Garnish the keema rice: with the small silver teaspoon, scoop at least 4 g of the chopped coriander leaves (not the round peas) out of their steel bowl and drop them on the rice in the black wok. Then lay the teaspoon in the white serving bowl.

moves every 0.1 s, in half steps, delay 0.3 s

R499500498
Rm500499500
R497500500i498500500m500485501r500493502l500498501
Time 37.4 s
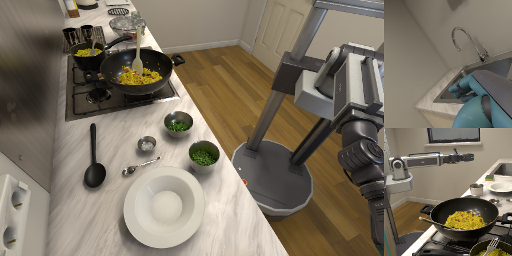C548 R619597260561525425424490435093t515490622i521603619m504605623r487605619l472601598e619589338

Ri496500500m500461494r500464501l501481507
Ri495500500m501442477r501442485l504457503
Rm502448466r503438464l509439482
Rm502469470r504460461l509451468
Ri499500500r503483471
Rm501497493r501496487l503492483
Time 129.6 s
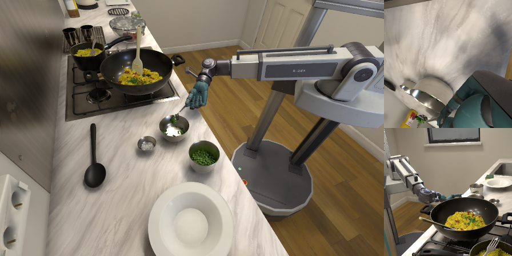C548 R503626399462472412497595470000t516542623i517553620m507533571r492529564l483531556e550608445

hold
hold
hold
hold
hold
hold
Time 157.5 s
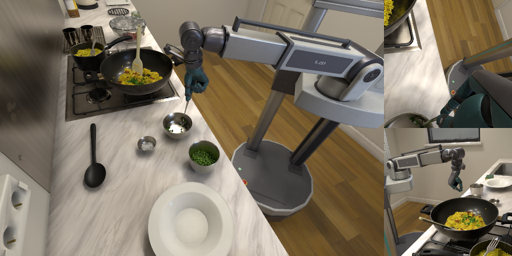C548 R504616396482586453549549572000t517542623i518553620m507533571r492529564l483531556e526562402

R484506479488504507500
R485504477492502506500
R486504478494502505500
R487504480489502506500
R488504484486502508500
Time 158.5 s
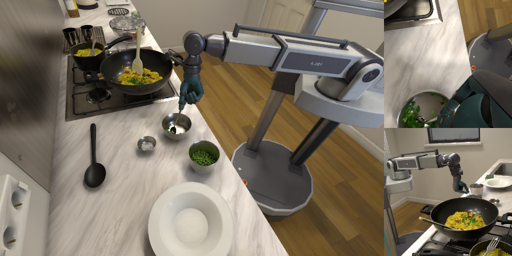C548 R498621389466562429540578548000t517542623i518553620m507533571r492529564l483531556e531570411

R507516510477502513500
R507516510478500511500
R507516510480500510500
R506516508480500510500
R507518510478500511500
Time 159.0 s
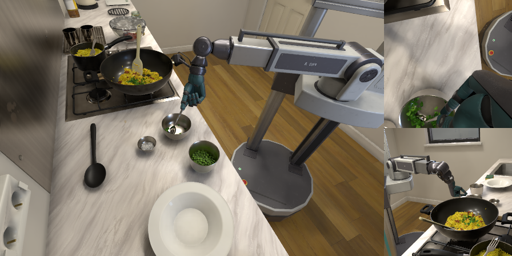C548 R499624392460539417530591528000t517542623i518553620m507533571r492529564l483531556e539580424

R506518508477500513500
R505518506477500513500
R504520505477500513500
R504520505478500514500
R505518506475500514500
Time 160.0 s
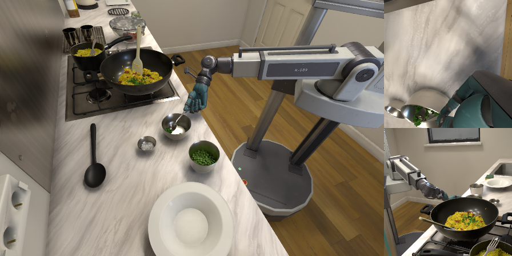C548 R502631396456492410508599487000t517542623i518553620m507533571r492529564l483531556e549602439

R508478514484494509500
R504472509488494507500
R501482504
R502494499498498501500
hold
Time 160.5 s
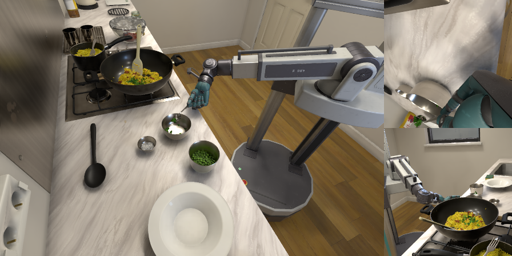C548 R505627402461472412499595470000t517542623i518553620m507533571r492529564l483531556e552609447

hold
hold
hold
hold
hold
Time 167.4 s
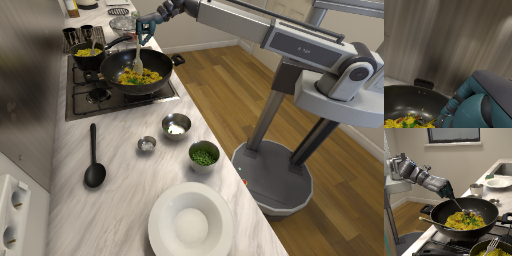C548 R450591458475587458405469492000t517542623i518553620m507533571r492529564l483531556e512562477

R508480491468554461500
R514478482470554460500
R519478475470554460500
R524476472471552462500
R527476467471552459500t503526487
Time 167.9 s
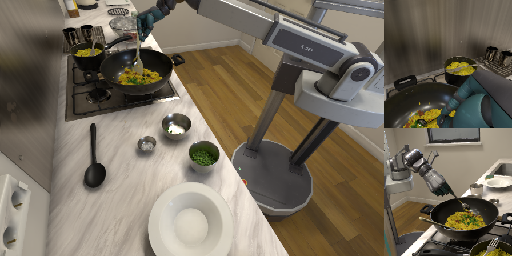C548 R452586456481579442413514548000t517542623i517553620m507533571r492529564l483531556e511550467

R531476461471552459500
R536480452474550459500
R549484435479544463500
R560490417486538468500
R565496410491530474500
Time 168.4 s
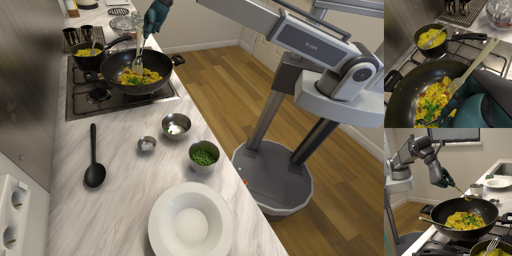C548 R458580448477570433453552571000t516542623i517553620m507533571r492529564l483531556e510540459

R566500409493524478500
R565500407495522476500
R565502407495522476500
R566512412496520478500
R565524417496516478500
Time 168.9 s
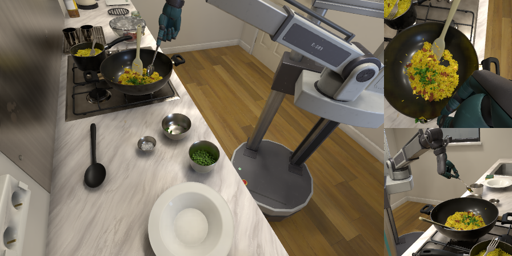C548 R475579426473570433492567573000t516542623i518553620m507533571r492529564l483531556e517534439

R561544431497512480500
R554562446499508483500
R552570456502506483500
R548568461503506485500
R537554469502504489500
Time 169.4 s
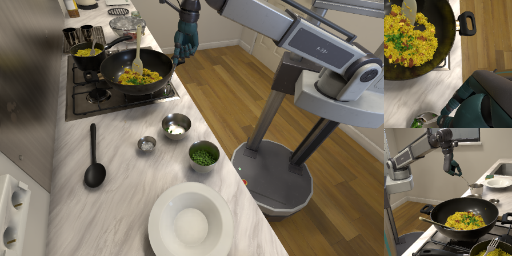C548 R492586406475573436518568571000t516542623i518553620m507533571r492529564l483531556e526537420

R527538477500502490500
R515520486
hold
hold
hold
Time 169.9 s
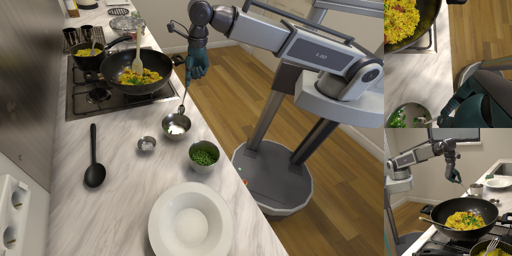C548 R503601399481576439529564571000t516542623i518553620m507533571r492529564l483531556e532550411

hold
hold
R499500498
hold
hold
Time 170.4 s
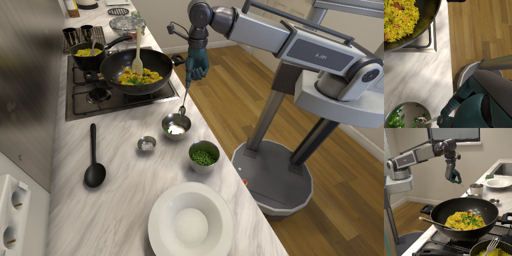C548 R502601398481576438529564571000t516542623i518553620m507533571r492529564l483531556e532551411

R500500497
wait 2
R509518486500508497500
R518536471501518492500
R522542466500522490500
R521542469500520490500
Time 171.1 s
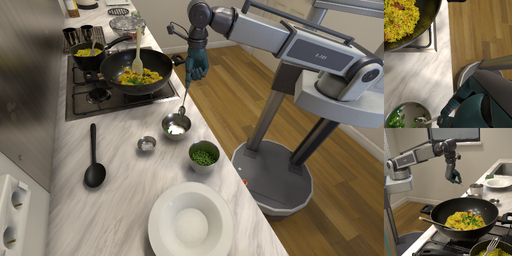C548 R503602398481577439529564571000t516542623i518553620m507533571r492529564l483531556e532551411

R517538477500512493500
R513534487
R508530494500502500500
R508526494497504500500
R509520488490514500500
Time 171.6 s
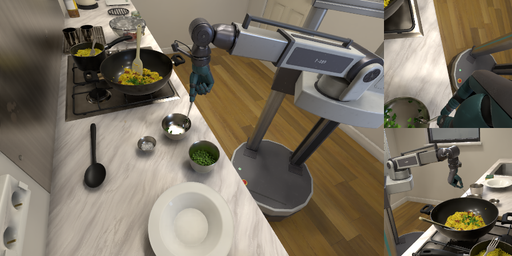C548 R508614391477578442545562565000t516542623i518553620m507533571r492529564l483531556e534562404

R508514481484526499500
R506508478484532499500
R503506478488534497500
R499504478488534494500
R496504478490534493500
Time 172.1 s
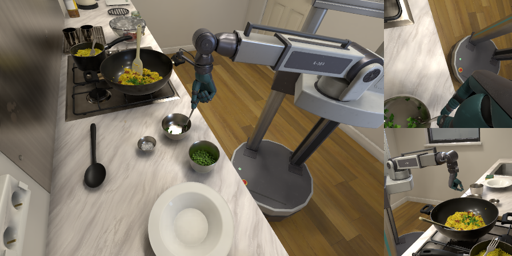C548 R509619388467572440555567550000t516542623i518553620m507533571r492529564l483531556e538567406

R494502479490536493500
R491500482492532493500
R488498497498510497500
R485496514504488502500
R485494524509474506500
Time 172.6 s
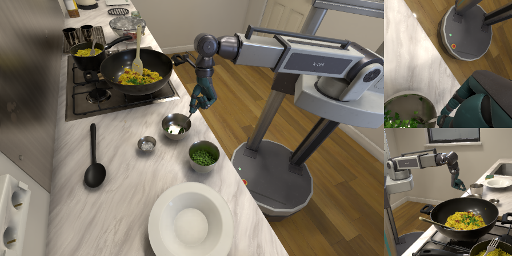C548 R508620383453569445570567524000t516542623i518553620m507533571r492529564l483531556e539568405

R485492527512466506500
R481492527514464505500
R475492529515466503500
R467490533516468501500
R463490534516468501500
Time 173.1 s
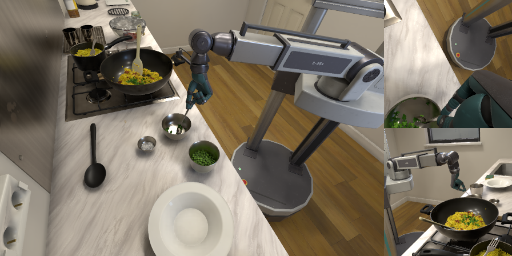C548 R504618389463572442561566543000t516542623i518553620m507533571r492529564l483531556e533566407

R465494527513474500500
R471498517508482501500
R474504509502486503500
R478510504496486508500
R482512496491480514500
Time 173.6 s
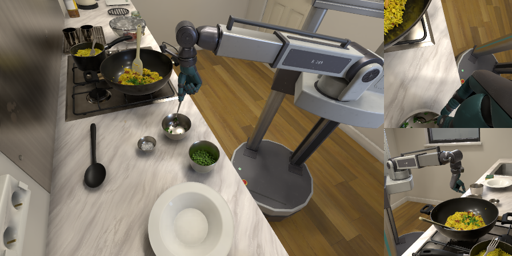C548 R496617397477579443547561564000t516542623i518553620m507533571r492529564l483531556e523564409

R484512492489474516500
R484508489494470515500
R486506488498468514500
R491504484499466516500
R491502482501466517500
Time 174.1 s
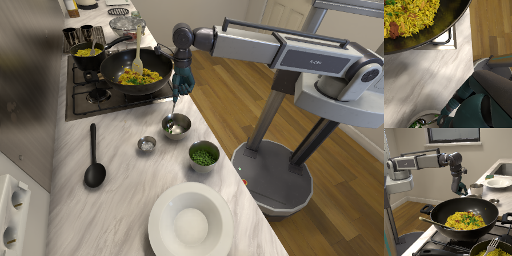C548 R490619397482573434527568568000t516542623i518553620m507533571r492529564l483531556e520566412

R493500480502466516500
R497500482503468513500
R505500486502486506500
R513498490500506497500
R520496493500520493500
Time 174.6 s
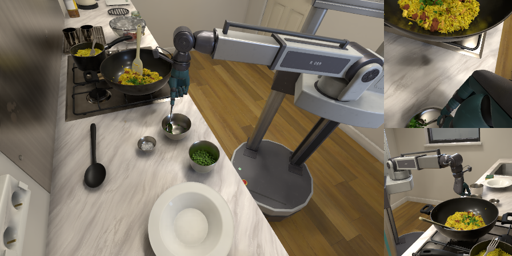C548 R488620393495572430491569572000t516542623i518553620m507533571r492529564l483531556e521568410

R525494496500530487500t504527486i503480491
R526494498501534484500
R526494498501536484500
R526494498499536486500
R523496497499534486500
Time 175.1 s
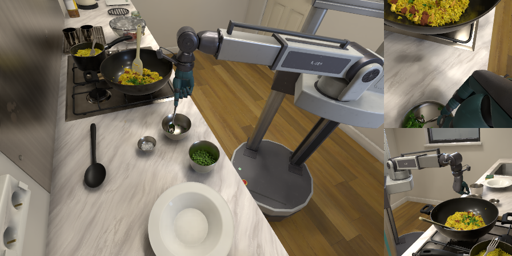C548 R492619392489572432507569572000t516542623i518553620m507533571r492529564l483531556e524567409

R523496497502532486500
R520498497500528487500
R511504494500516493500
R500510490
R494510482497500500500
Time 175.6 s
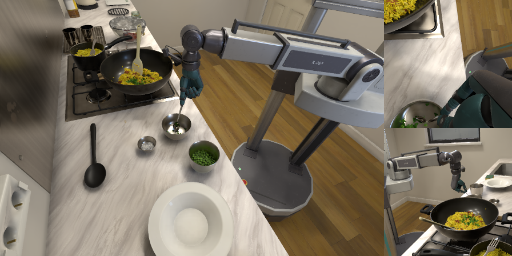C548 R499618392476575438541566563000t516542623i518553620m507533571r492529564l483531556e528565407

R490508477492500503500
R489504476489500506500
R491502479485500507500
R497504492480500510500
R504508505475500514500
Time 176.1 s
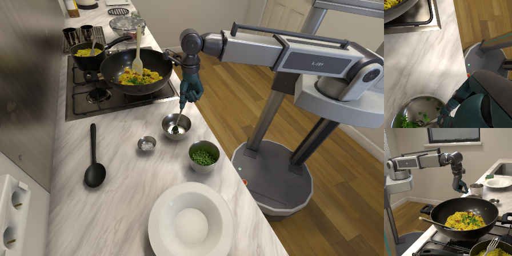C548 R498620389474572436542568559000t516542623i518553620m507533571r492529564l483531556e527567406

R506510511473500513500
R507512512474500512500
R507516512478500511500
R507516510478500511500t506526486
R506518508477500510500
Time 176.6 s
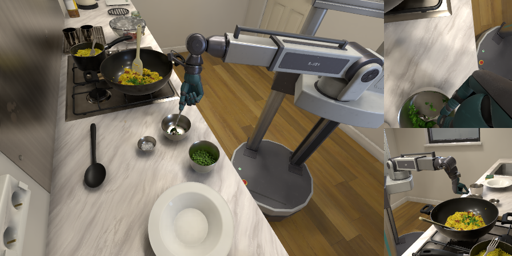C548 R498622389467552421534585541000t516542623i518553620m507533571r492529564l483531556e533574417

R506518511477500510500
R506516511478500511500
R506516508478500511500
R505518506478500511500
R505520506477500510500
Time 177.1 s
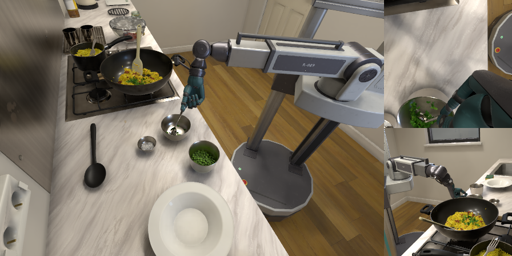C548 R499626391463532413526594524000t517542623i518553620m507533571r492529564l483531556e538582425

R505522506476500511500
R505520506477500513500
R505516506474500512500
R506514508474500512500
R508508514474500512500
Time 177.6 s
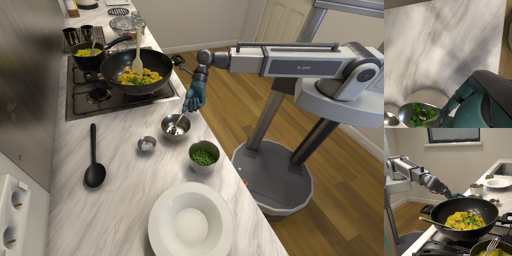C548 R500630393461508408515599502000t517542623i518553620m507533571r492529564l483531556e543594434

R509500518477500513500
R510494520480500510500
R512488519482500509500
R508478514485500507500
R506474508488500507500
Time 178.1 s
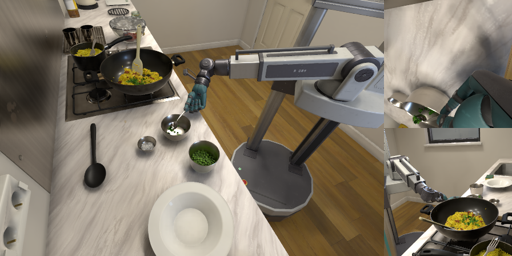C548 R502631398461482409504598479000t517542623i518553620m507533571r492529564l483531556e548607443

R502482503
hold
R500498497
hold
hold
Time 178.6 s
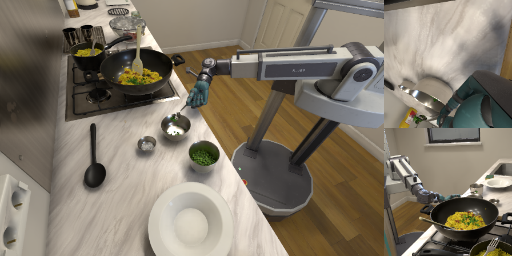C548 R504626401463470412499595469000t517542623i518553620m507533571r492529564l483531556e550609447

hold
hold
hold
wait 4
R500494497509500496500
R499486496520500490500
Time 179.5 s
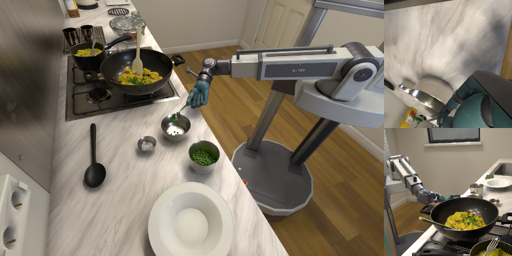C548 R504626401463470412499595469000t517542623i518553620m507533571r492529564l483531556e550609447

R501482494527500487500
R501480494531500484500
R500478493533500485500
R497478492533500485500
R498480494533500485500
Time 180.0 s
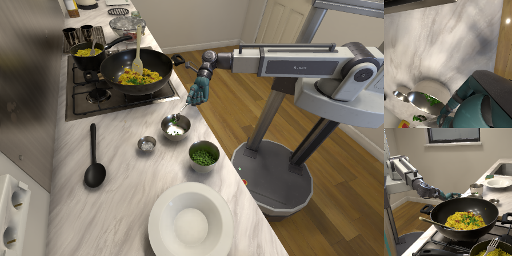C548 R504623400461491408508599487000t517542623i518553620m507533571r492529564l483531556e549597444

R500480493533500485500
R498478491532500483500
R497480490532500483500
R496484488532500486500
R493486485532500486500
